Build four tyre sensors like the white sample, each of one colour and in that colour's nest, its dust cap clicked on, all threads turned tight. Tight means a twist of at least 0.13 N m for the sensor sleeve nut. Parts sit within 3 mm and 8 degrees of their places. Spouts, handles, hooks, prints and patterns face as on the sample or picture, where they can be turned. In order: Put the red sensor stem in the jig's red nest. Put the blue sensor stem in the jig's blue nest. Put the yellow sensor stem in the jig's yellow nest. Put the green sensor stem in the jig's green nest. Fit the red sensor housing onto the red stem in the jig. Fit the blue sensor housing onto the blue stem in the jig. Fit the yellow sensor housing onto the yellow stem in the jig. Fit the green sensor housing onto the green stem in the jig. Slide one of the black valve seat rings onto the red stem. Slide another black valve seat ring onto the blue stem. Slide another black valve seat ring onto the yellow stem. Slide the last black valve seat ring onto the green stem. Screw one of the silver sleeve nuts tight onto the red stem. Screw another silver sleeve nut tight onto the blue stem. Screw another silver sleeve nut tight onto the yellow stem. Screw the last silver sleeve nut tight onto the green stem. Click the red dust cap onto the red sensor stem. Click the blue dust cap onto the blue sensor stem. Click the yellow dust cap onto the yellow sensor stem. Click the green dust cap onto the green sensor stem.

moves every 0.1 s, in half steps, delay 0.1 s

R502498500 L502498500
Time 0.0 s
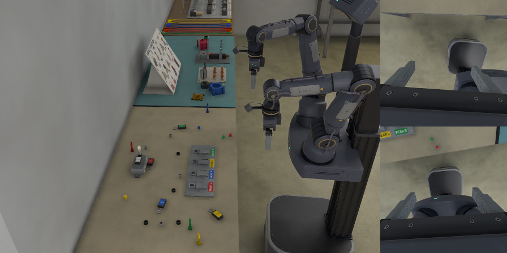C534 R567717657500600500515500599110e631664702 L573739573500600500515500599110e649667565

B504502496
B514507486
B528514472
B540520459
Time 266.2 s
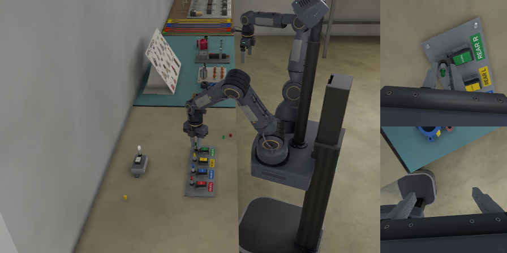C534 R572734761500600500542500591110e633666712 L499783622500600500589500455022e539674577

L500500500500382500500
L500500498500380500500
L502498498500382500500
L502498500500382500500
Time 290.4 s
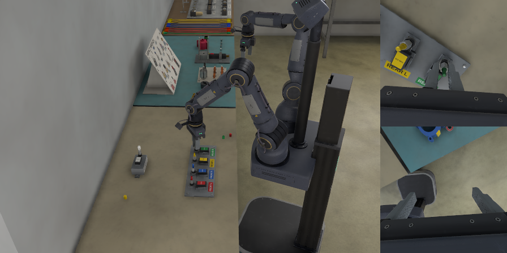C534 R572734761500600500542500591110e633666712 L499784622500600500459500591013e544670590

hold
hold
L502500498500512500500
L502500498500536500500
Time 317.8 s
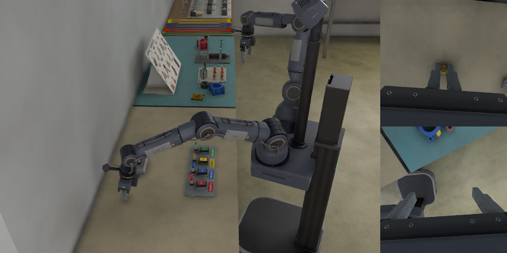C534 R572734761500600500542500591110e633666712 L423791547480598502508500600011e508714566

hold
hold
L508482506
L517466511
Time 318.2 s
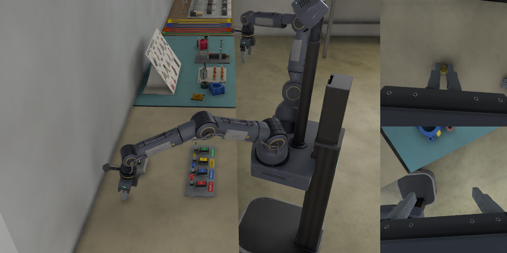C534 R572734761500600500542500591110e633666712 L423791547480598502508500600011e508714566

L540454528
L563458547
L581462558
L588470563
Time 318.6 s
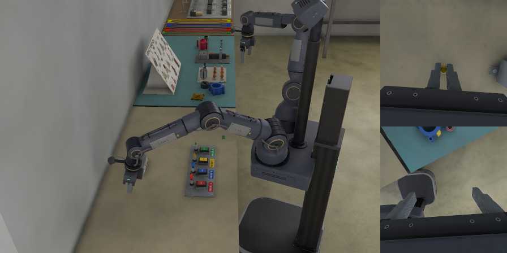C534 R572734761500600500542500591110e633666712 L432783554479598502508500600011e518696569

L592474567
L590478565
L592478567
L592478565
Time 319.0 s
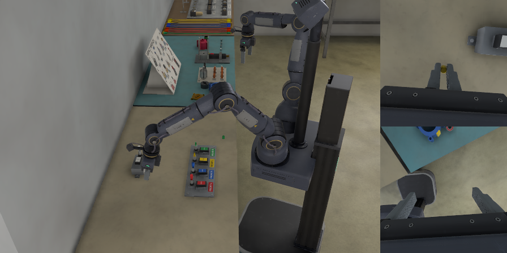C534 R572734761500600500542500591110e633666712 L448778566479598502508500600011e528683572

L590476563
L588476563
L588478565
L590478565
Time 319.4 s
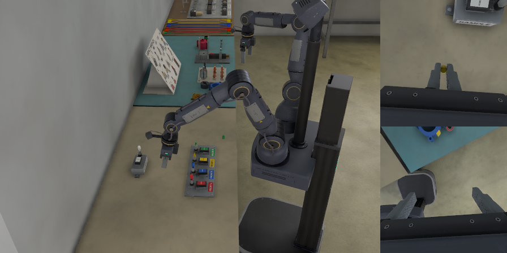C534 R572734761500600500542500591110e633666712 L466774580479598502508500600011e543673574

L590478563
L590480565
L584492561
L577506558
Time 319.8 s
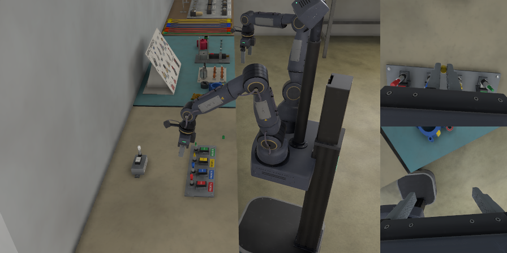C534 R572734761500600500542500591110e633666712 L484770593479598502508500600011e557667572

L558516541
L535516522
L517510509
hold
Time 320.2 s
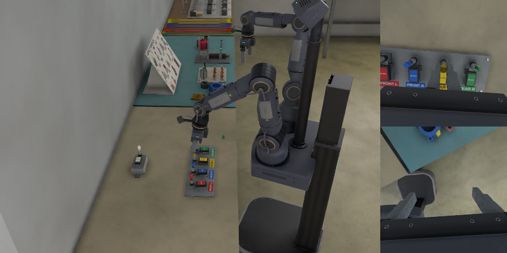C534 R572734761500600500542500591110e632666712 L496772602479598502508500600011e562666571

hold
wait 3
L500500498
hold
hold
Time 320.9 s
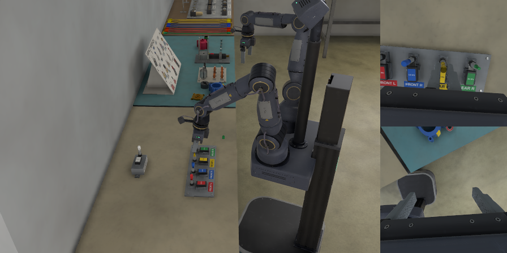C534 R572734761500600500542500591110e632666712 L497773602480598502508500600011e562666571

hold
L500504498
L500512498
L500514498
L502512498
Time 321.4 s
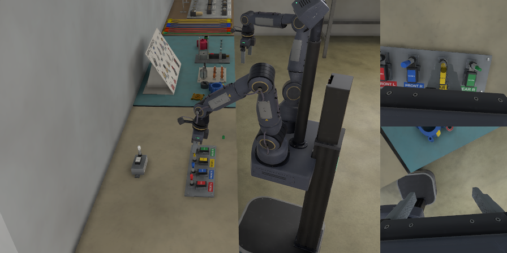C534 R572734761500600500542500591110e632666712 L496774602480598502508500600011e560666572

L502512498
L502514498
L502510498
hold
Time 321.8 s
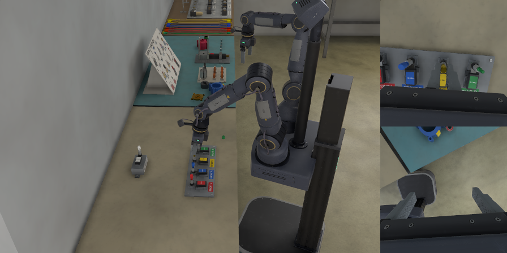C534 R572734761500600500542500591110e632666712 L496777602480598502508500600011e559667573

hold
L502512500
L502520500
L502528500
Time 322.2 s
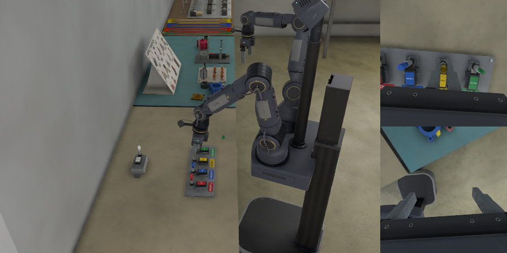C534 R572734761500600500542500591110e632666712 L496777602479598502508500600011e558667573

L500536498
L502538498
hold
hold
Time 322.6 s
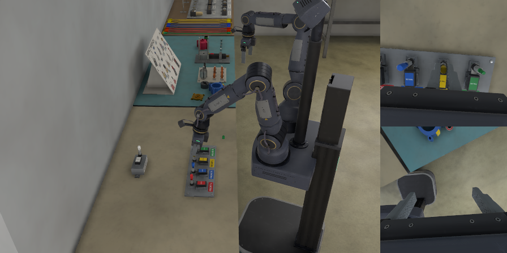C534 R573734761500600500542500591110e632666712 L496777602478597502508500600012e558667573

hold
L502520498
L504506498
L504498498
L504494500
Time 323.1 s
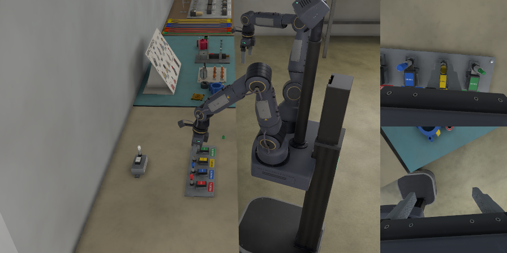C534 R572734761500600500542500591110e632666712 L496778602479598502508500600011e559667573

hold
L502494500
hold
hold
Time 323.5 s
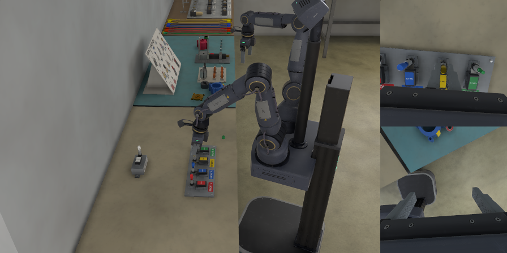C534 R572734761500600500542500591110e632666712 L496777602479598502508500600011e559667573

L504502498
L504504498500500500516
L502504500
L502502500
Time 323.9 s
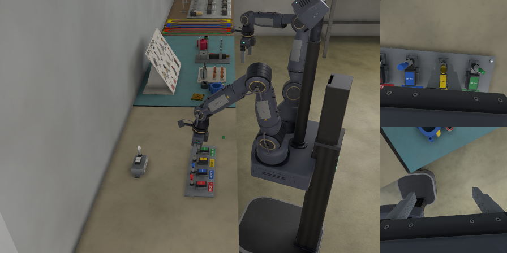C534 R572734761500600500542500591110e633666712 L496777602479598502508500600011e559667573

hold
hold
hold
L502484500
L506466504
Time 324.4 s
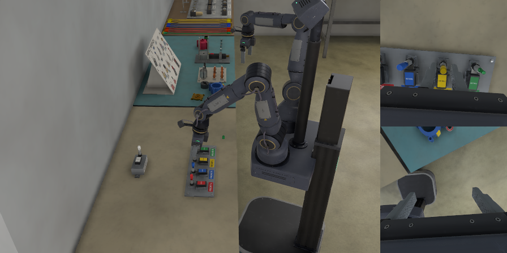C534 R572734761500600500542500591110e632666712 L496777602480598502508500600027e559667573

L517450517500500498500
L528446534500500496500
L543462558500500494500
L558486575500500492500
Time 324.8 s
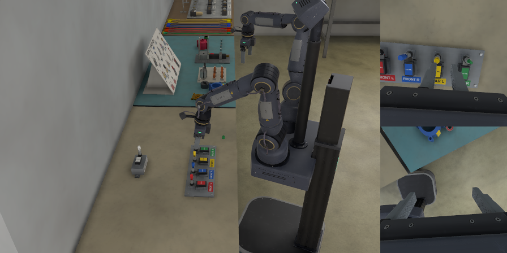C534 R572734761500600500542500591110e633666712 L500768607481598502508500600027e564666570

L567510582499500490500
L567524582499500490500
L565532582499500490500
L563530583499500490500
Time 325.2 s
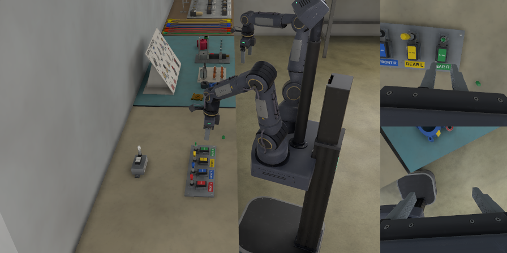C534 R572734761500600500542500591110e632666712 L513770624488599501508500600027e561666574

L565530583501500490500
L565530581501500490500
L562532575499500490500
L554530567499500490500e461512562
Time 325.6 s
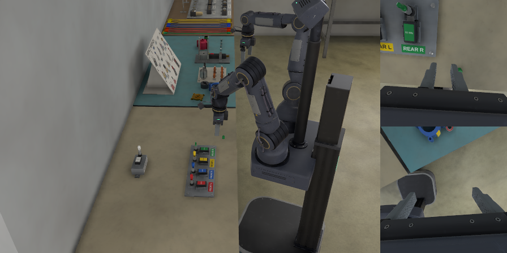C534 R572734761500600500542500591110e632666712 L527778643496600500508501600027e551667589

L541526550502500492500
L524520529502500494500
L511510511
L504504502
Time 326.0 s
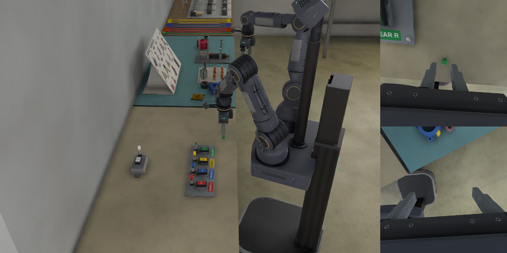C534 R572734761500600500542500591110e633666712 L533782651500600500508500600027e547668596

hold
hold
hold
hold
L502510498
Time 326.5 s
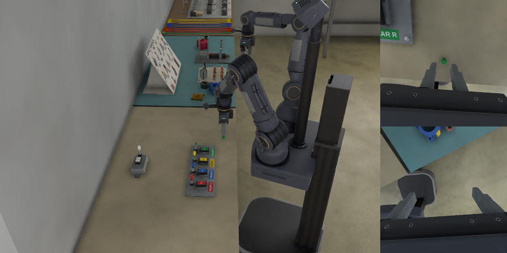C534 R572734761500600500542500591110e633666712 L533782651500600500508500600027e547668597

L502524498
L502536498
L502538500500500500490
L502532500
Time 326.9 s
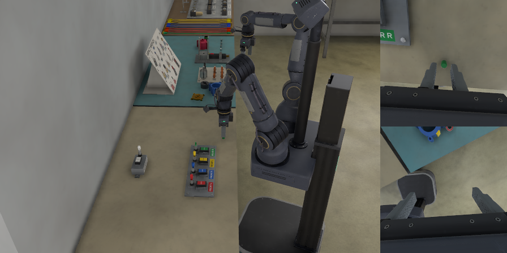C534 R572734761500600500542500591110e633666712 L533788651500600500508500600027e545670600

L502520498
L502510498
hold
hold
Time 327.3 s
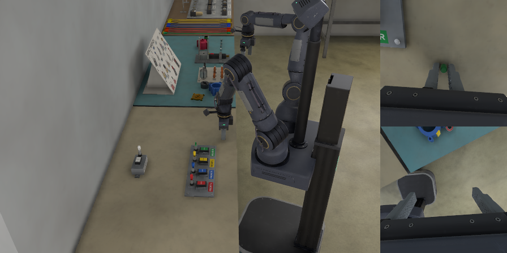C534 R572734761500600500542500591110e633666712 L534792651500600500508500600017e542671604

L500498498500500500489
hold
hold
L502500498
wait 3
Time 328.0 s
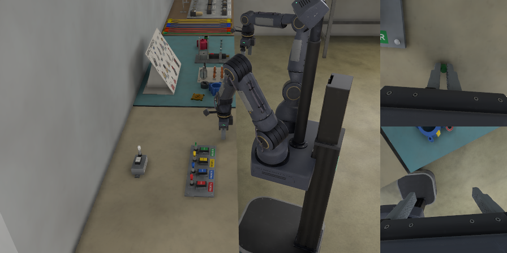C534 R572734761500600500542500591110e633666712 L534792651500600500508500600011e542671604

L496482494
L487464487
L466450470
L445444451
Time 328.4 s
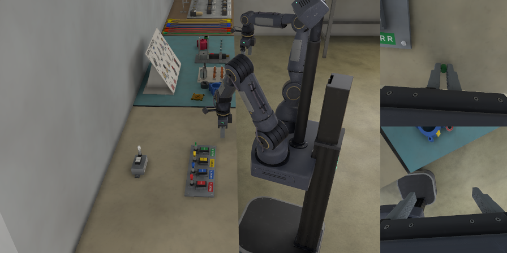C534 R572734761500600500542500591110e633666712 L532787649500600500508500600011e544670600

L428444438
L422446434
L422450434
L420452432
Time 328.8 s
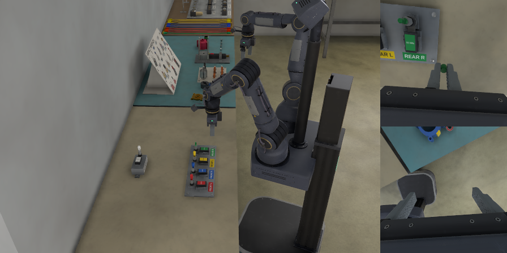C534 R572734761500600500542500591110e633666712 L517776637500600500508500600011e548668586

L424470434
L429490440
L447508455
L466516470
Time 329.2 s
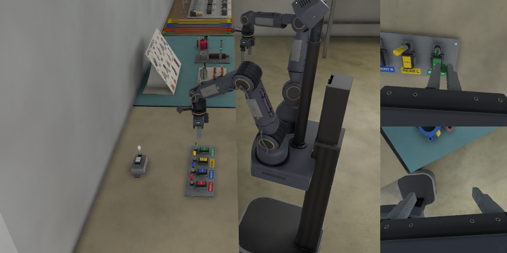C534 R572734761500600500542500591110e633666712 L501771624501600500508500600011e549668580

L487512487
L498504496
hold
hold
L502506500
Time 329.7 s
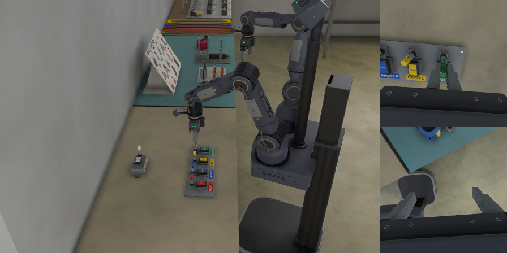C534 R572734761500600500542500591110e633666712 L498773622500600500508500600011e547669580

L502512500
L502512500
L502510500
L502512498
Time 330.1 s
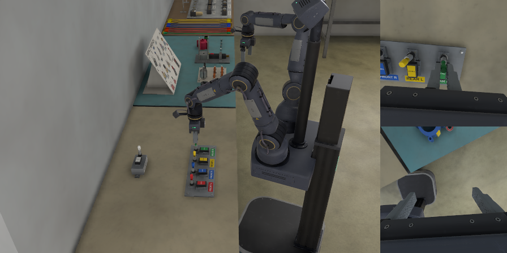C534 R572734761500600500542500591110e633666712 L498775622500600500508500600011e546670581

L502514498
L502512498
L502504500
hold
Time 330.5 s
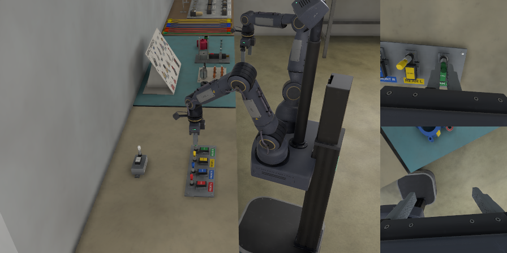C534 R572734761500600500542500591110e633666712 L499777622500600500508500600011e545670582

hold
L502512498
L502520498
L502528498
L502534498
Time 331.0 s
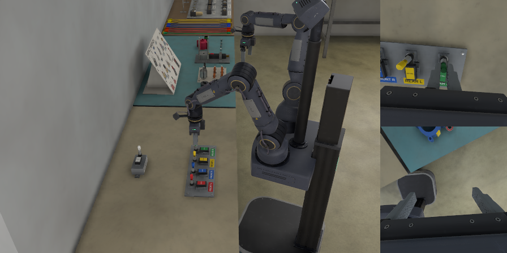C534 R572734761500600500542500591110e632666712 L498777622500600500508500600011e544670582

L502536498
hold
hold
hold
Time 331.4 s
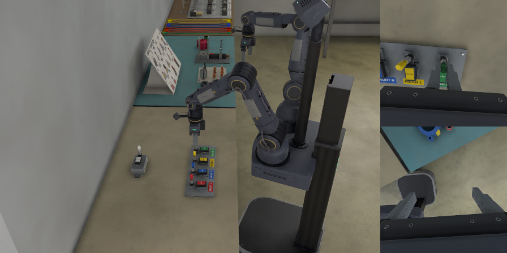C534 R573734761500600500542500591110e632666712 L498778622499600500508500600011e544670582

L502520498
L502506498
L502498498
L502494498
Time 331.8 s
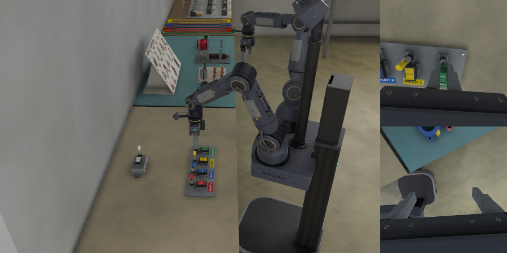C534 R572734761500600500542500591110e632666712 L498778622500600500508500600011e545670582

L504492500
L504494500
hold
hold
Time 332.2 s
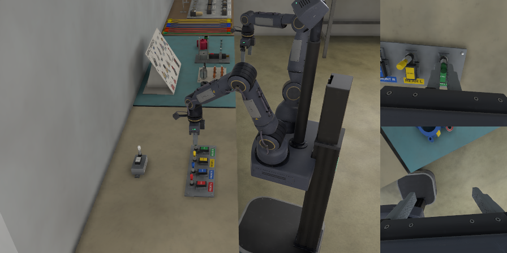C534 R572734761500600500542500591110e633666712 L498777622500600500508500600011e545670582

L502502498
L502504498500500500516
hold
hold
L502500500
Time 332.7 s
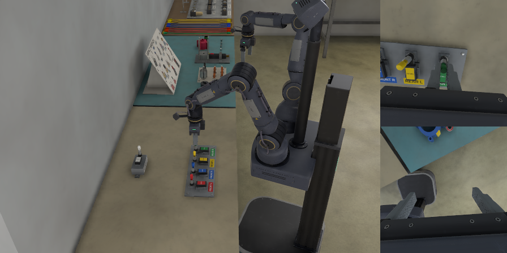C534 R572734761500600500542500591110e633666712 L498778622500600500508500600016e545670582

hold
hold
hold
L502484498
L502466498502500500533
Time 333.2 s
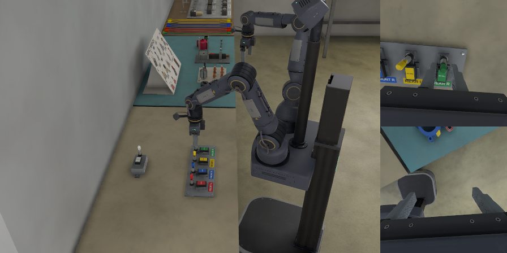C534 R572734761500600500542500591110e633666712 L499778622500600500508500600027e545670582

L502438498
L502414498500500500500
L506400498
L508396498
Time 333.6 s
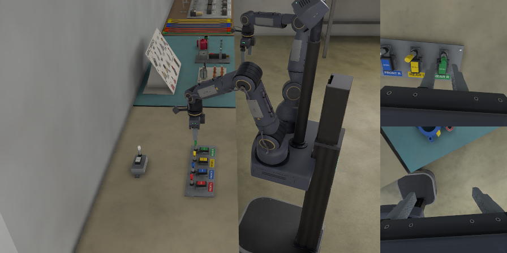C534 R572734761500600500542500591110e633666712 L499766622500600500508500600034e551668578

L508404496
L508416496
L508436496
L508458496
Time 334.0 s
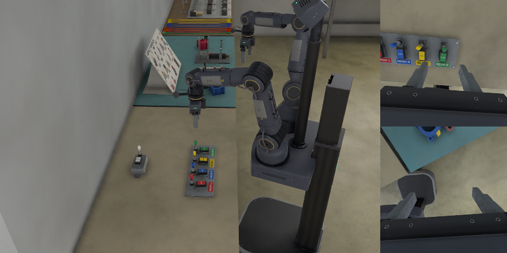C534 R572734761500600500542500591110e633666712 L500746621500600500508500600060e559666574

L506480498
L504494498
hold
hold
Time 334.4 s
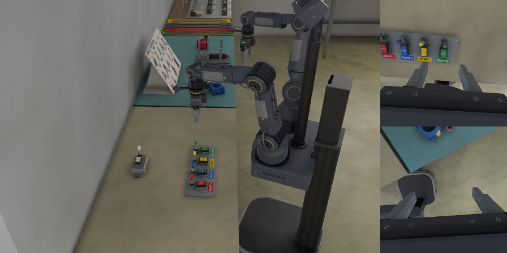C534 R572734761500600500542500591110e632666712 L501741621500600500508500600060e561666573

hold
hold
hold
hold
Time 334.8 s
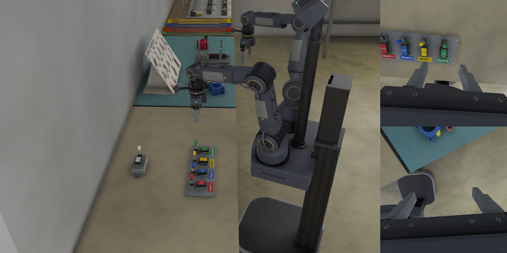C534 R572734761500600500542500591110e633666712 L501741621500600500508500600060e561666573

hold
hold
hold
hold
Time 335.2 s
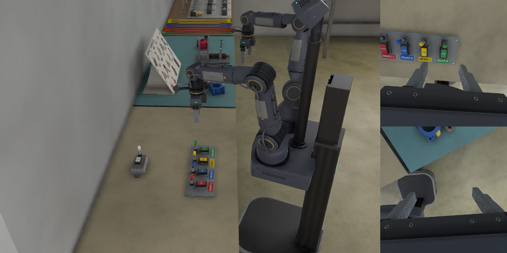C534 R572734761500600500542500591110e633666712 L501741621500600500508500600060e561666573

done
